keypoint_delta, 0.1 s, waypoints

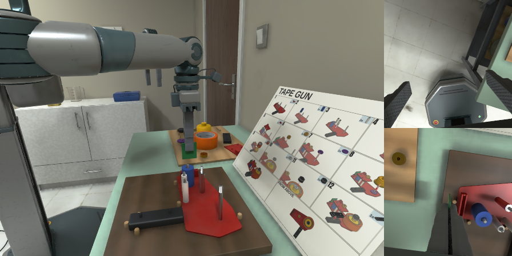R -15 225 543, 0 100 1, 17 1 -99, 2. L -227 93 1188, 0 100 0, 60 0 -80, 128. Base. Camera 334, -1 30 95, 100 3 0

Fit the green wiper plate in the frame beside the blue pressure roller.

R498511468502500493500500502 L500501501500500499500500499 B500500500
